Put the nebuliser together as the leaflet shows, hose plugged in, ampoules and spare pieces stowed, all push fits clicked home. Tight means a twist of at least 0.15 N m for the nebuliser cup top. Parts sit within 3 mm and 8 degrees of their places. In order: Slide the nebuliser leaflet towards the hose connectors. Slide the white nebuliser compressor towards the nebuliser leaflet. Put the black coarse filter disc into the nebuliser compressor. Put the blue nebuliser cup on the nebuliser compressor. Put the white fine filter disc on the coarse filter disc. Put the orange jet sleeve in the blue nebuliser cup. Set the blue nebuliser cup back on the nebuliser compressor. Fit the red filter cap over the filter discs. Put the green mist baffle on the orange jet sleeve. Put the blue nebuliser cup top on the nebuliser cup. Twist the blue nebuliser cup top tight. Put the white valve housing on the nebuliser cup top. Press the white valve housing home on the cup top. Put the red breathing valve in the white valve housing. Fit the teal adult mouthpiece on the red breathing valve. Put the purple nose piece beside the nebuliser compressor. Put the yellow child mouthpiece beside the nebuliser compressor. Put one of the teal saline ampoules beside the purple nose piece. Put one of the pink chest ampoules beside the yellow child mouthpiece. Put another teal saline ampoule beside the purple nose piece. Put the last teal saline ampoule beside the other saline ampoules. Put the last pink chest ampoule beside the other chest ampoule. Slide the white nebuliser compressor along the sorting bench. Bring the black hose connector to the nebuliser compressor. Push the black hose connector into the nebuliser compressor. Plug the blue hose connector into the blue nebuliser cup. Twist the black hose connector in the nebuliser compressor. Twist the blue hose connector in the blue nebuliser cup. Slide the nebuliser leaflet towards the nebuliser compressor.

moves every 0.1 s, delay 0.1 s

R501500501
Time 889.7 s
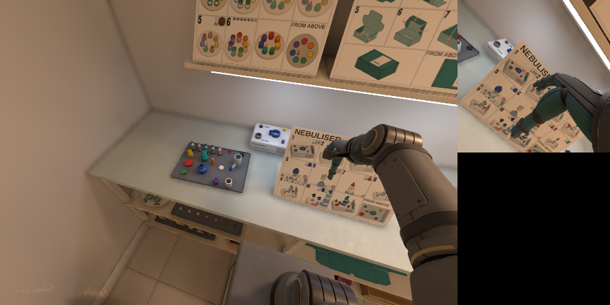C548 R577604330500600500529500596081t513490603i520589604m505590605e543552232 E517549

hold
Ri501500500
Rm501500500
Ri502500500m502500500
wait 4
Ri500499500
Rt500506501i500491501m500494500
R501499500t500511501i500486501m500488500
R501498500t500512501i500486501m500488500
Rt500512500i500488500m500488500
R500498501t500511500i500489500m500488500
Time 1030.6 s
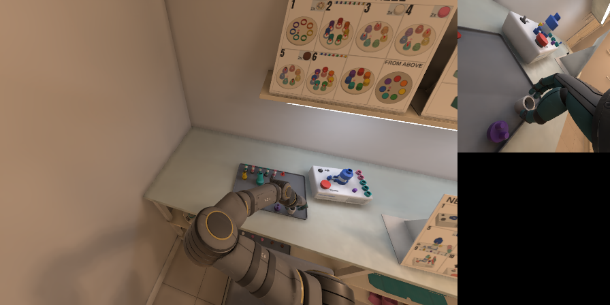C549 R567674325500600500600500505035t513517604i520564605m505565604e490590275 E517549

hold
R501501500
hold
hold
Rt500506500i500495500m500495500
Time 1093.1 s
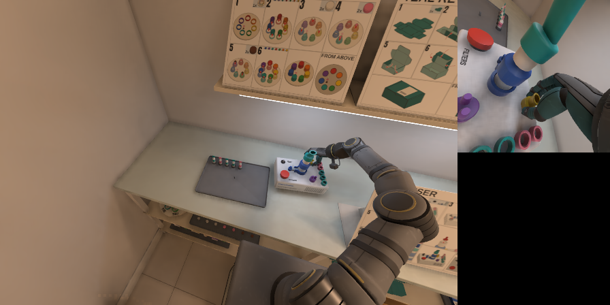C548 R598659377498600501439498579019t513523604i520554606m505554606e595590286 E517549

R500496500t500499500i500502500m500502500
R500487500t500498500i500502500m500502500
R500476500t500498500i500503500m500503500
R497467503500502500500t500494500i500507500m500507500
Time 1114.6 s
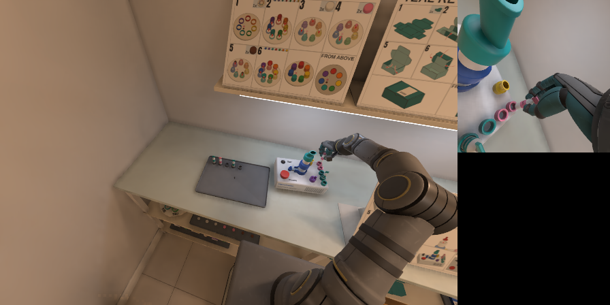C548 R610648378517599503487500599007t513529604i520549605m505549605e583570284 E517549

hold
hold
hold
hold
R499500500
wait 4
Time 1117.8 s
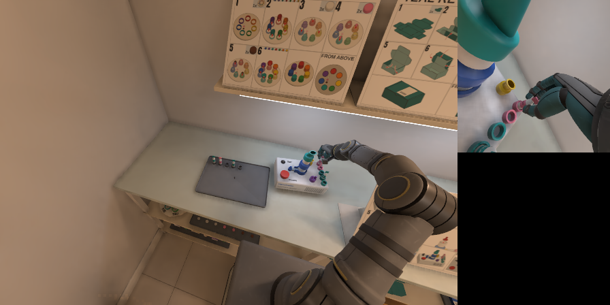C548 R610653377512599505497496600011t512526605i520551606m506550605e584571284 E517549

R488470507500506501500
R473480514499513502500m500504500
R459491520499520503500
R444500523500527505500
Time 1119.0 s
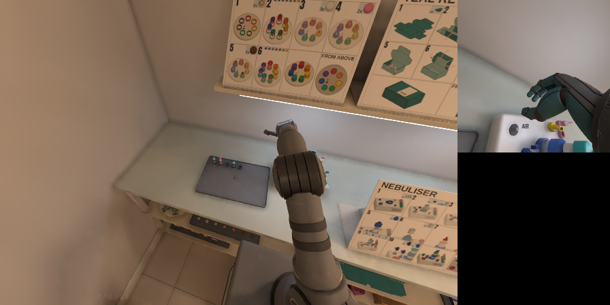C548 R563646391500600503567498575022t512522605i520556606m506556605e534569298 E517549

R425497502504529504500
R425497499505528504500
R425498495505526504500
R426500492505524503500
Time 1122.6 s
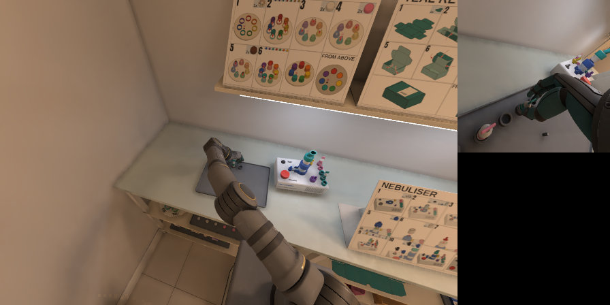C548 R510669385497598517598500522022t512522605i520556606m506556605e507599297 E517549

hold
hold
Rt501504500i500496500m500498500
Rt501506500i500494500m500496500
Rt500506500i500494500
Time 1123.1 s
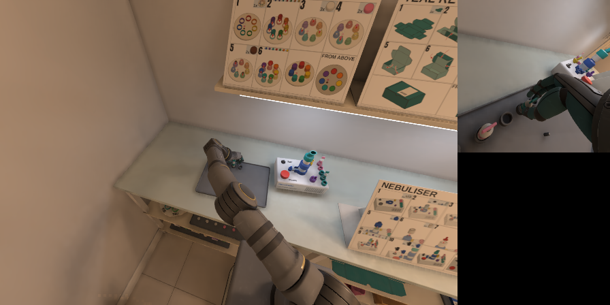C548 R510669385496598517598500522019t512523605i520555606m506555605e507599297 E517549

Rt500506500i500494500m500495501
Rt500505500i500494500m500495501
Rt500502500i500493500m500495500
Rt500500499i499499499m500494499
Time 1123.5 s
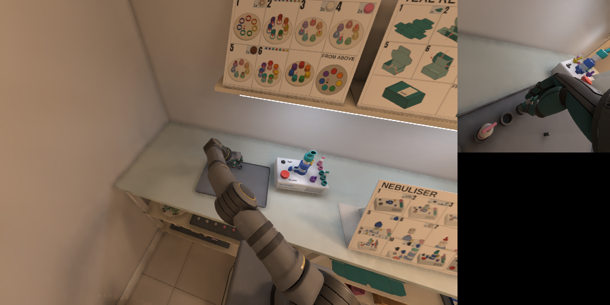C548 R510669385496598517598500522009t512528605i521549606m506550606e507599297 E517549

Rt501506498i499496498m500498498
Rt501512497i498496498m500497499
Rt501512497m500498499
R500498499t501509498i499496499
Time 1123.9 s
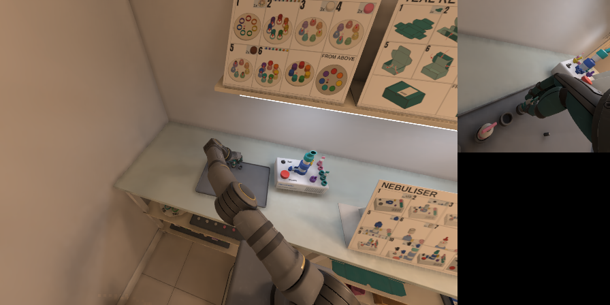C548 R510669385496598517598500522007t512529605i520548606m506549606e507599297 E517549

R501488499i499495498
R502477498
R508465492
R517459484
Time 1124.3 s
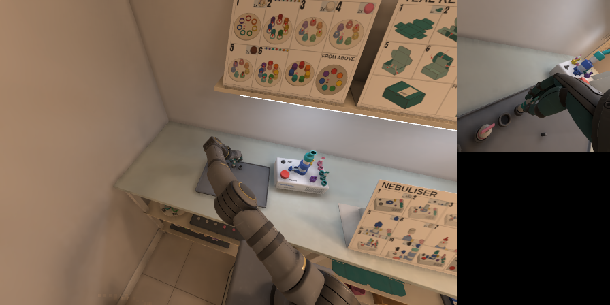C548 R510666385496598517598500522007t512529605i520548606m506549606e507597297 E517549

R530460474
R542464465500499500500t501509497m499496498
R551471461t501510497i499495499e502447464
R557477460499499500500m499495498e507453466
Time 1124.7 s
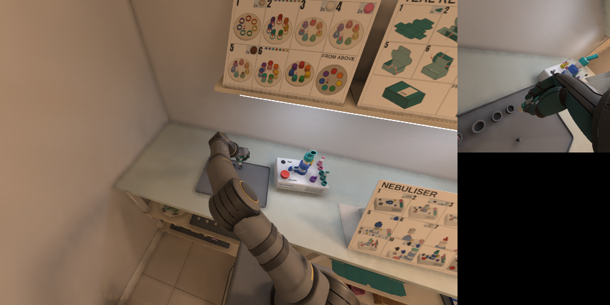C548 R519653377496598518597500522007t512529605i520548606m506549606e506583289 E517549

R560482462499499500500i499494498
R563485464499499500500m500496498
R564487466499499500500
R566488469499499500500
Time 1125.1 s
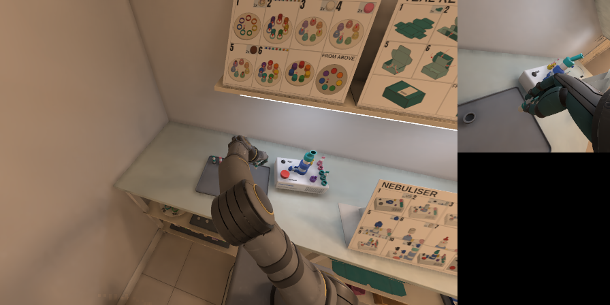C548 R537647366495598517597500524006t512529605i521547606m505549606e508568279 E517549

R567489471499499500500
R568490474500498500500
R569491476
R570492478
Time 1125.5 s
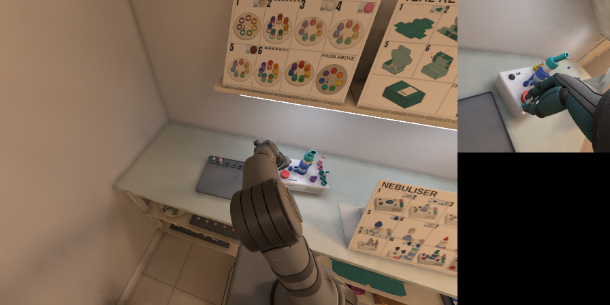C548 R554645357495598517597501526006t512529605i521547606m505549605e513560275 E517549

R571492481500499499500
R572493483
R572493487500498499500
R572494490
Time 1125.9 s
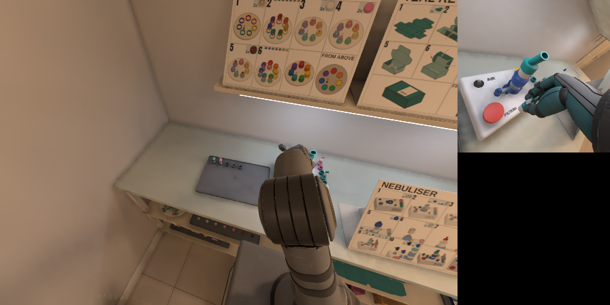C548 R573643352495598517596500527006t512529605i521547606m505549605e522555275 E517549

R570496494500498500500
R567499497
R556505500500499500500
R543511502
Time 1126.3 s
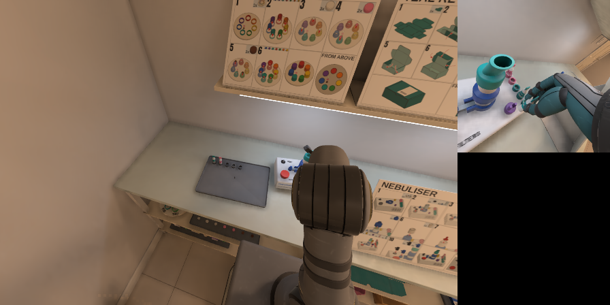C548 R597642349495598516596500529006t512529605i521547606m505549605e534553279 E517549

R526517502
R514519502
R505515501
hold
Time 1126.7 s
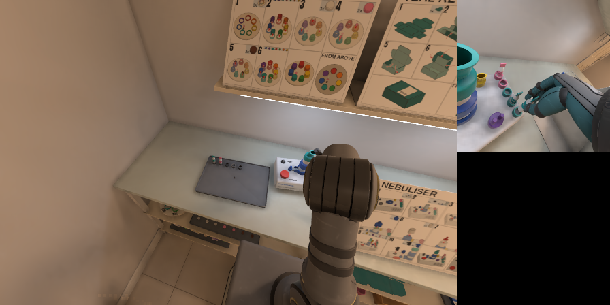C548 R606647350495599516596500529006t512529605i521547606m505549605e541555284 E517549

hold
hold
hold
R501500500
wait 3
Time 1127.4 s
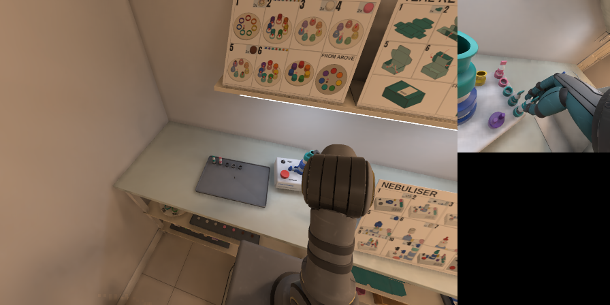C548 R606648350495598517596500529006t512529605i521547606m505549605e541556286 E517549

R501501500500501499500
R500502500499503498500
R500504500499504497500
R500505500498505496500
R500505500498505496500
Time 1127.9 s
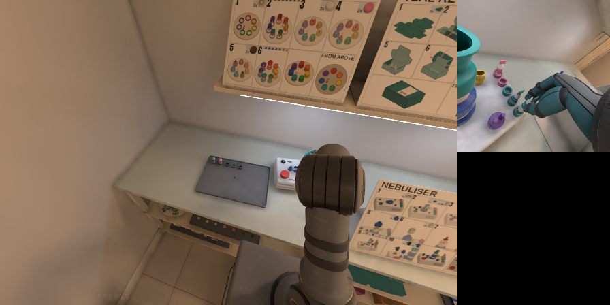C548 R606649350497599516596499527006t512529605i521547606m505549605e539557287 E517549

R500504500498505497500t502510497
R500505500499504498500
R501506499
R501507499
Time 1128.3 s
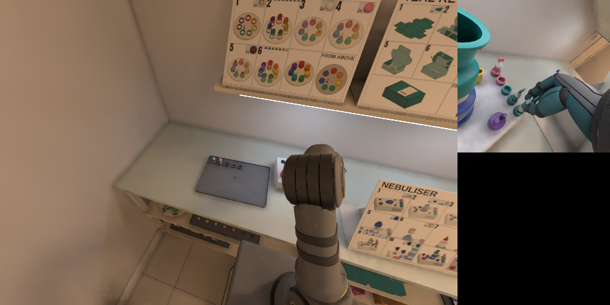C548 R606651350501599514598496521006t513529605i521547606m505549605e535560290 E517549

R501508500
R500509500
R500509500
R501507500
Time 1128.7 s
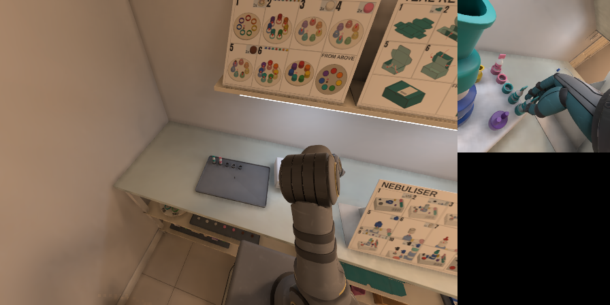C548 R606653350502599514598495521006t513529605i521547606m505549605e534562291 E517549

hold
R501502500
hold
hold
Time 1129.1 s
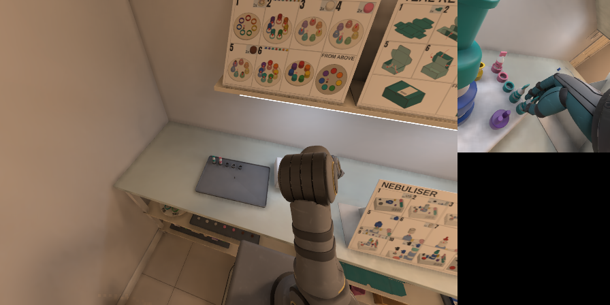C548 R606655350502599514598495521006t513529605i521547606m505549605e534563292 E517549

hold
hold
R500501500
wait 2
Rt501505498i499497499m500498499
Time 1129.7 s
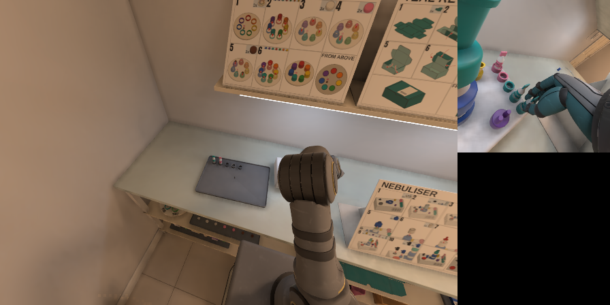C548 R606655350502599514598495521006t513529605i521547606m505549605e534563292 E517549

R501500500t500499500i500499500m500499500
R501499500i500501500m500501500
R501497500t500499500i500502500m500502500
R501486500t500498500i500503500m500503500
R500475500t500497500i500503500m500503500
R495467499500499500500t500494500i499508500m500507500
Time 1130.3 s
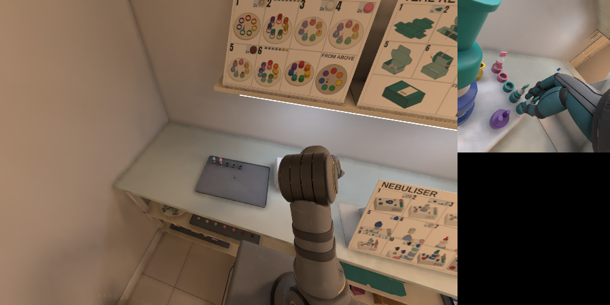C548 R606654350502599514598495521011t512527605i521550606m505551605e534562292 E517549

R485466498500497500500m500505500
R467473496499492500500t500497500i499505500
R448481495498486500500
R433490497497481500500
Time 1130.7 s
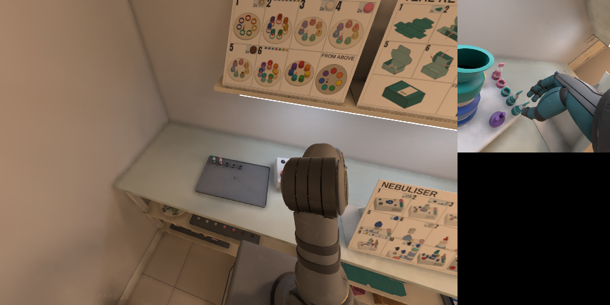C548 R602644349501599514597495524022t512522605i520557606m505557605e532557284 E517549

R426495499496478500500
R425498503496476499500
R424500506496475499500
R425500510496473499500
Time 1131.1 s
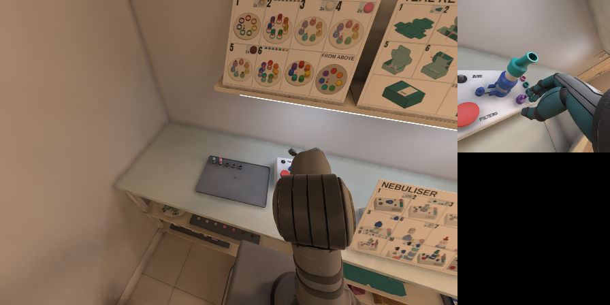C548 R580641349499599511589496544023t512522605i520557606m505557605e526552273 E517549

R425501512496472499500
R426501515497471499500
R425501517497470499500
R426501520497469499500
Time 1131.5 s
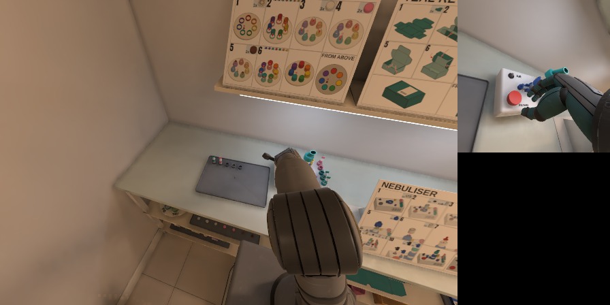C548 R557641352499600507572496569023t512522605i520557606m505557605e523551267 E517549

R427502522498468499500
R428502525498468499500
R429502527498467499500
R429503530498466499500
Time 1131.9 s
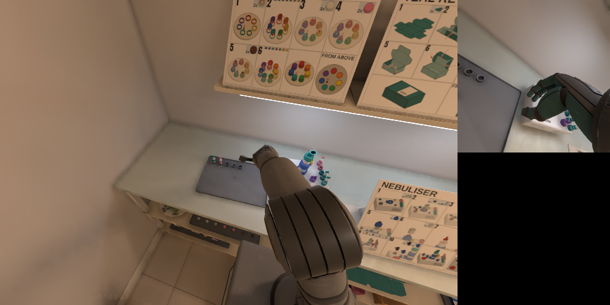C548 R533642359499600503545498589023t512522605i520557606m505557605e523552268 E517549

R431504532499465499500
R432504535499465499500
R434505537500465500500
R436507541500464500500
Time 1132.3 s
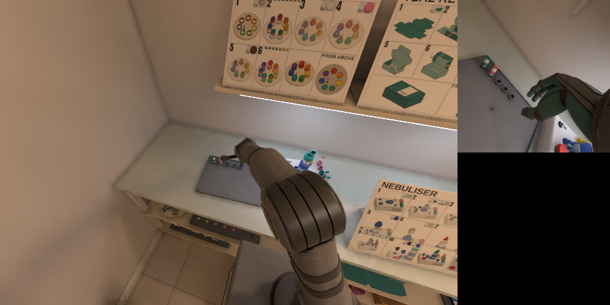C548 R511643368501600501510499600023t512522605i520557606m505557605e523555276 E517549

R439510543500464500500
R443515546499465501500
R450520546499467502500
R463527540500473503500
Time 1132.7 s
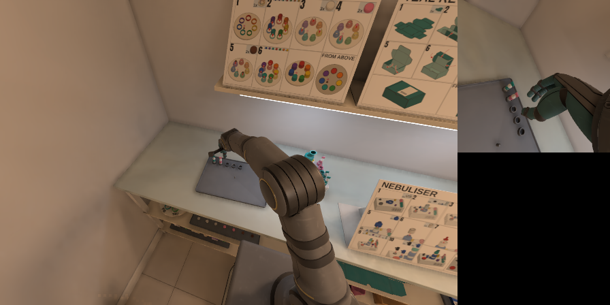C548 R494645380502600500471501596023t512522605i520557606m505557605e529563291 E517549

R476532532500480503500
R488532520500488502500
R495529510
R500520504
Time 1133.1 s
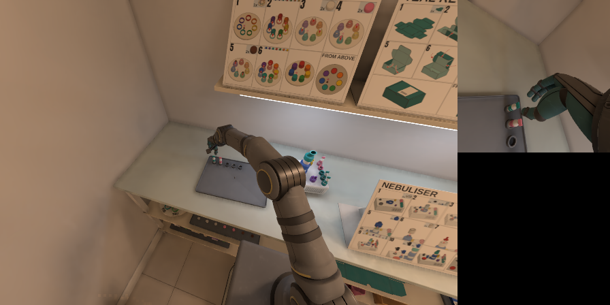C548 R483654391501600499448501585023t512522605i520557606m505557605e532580304 E517549

R501511501
hold
hold
hold
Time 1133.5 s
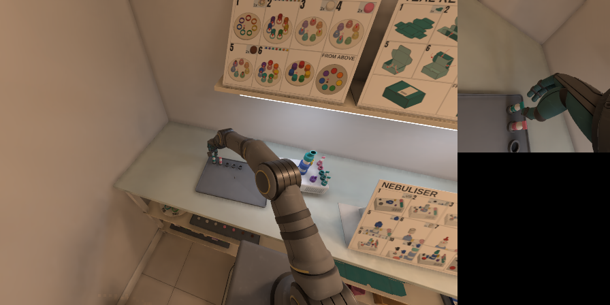C548 R483659392500600500446501584023t512522605i520557606m505557605e532584306 E517549

hold
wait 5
R500502500501500500500
R500506500
R500511500
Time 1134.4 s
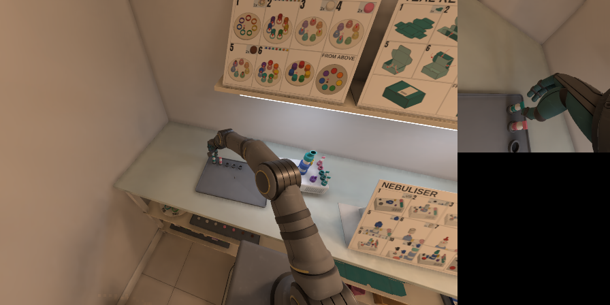C548 R483659392500600500446500584023t512522605i520557606m505557605e532584306 E517549

R500514500
R500515500
R501515499
R501514499
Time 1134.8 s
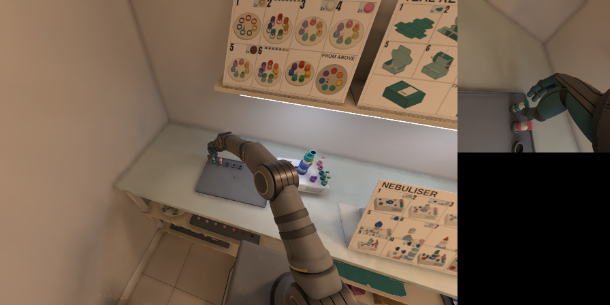C548 R483664392500600500446500584023t512522605i520557606m505557605e531586307 E517549

R501512500
R501510500500500501500
R501509500
hold
